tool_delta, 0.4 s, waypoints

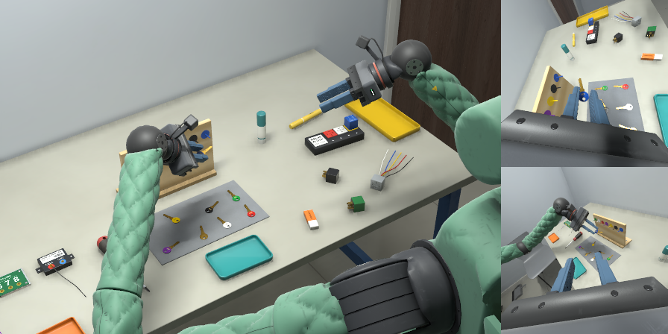R 139 1056 1538, -90 44 -10, -5 12 99, 38. L -149 1209 1557, 48 61 63, 39 50 -77, 19. Camera 2188, -2 63 78, 100 2 0

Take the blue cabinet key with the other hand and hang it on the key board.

R497526571507492489490 L500501499499500585481
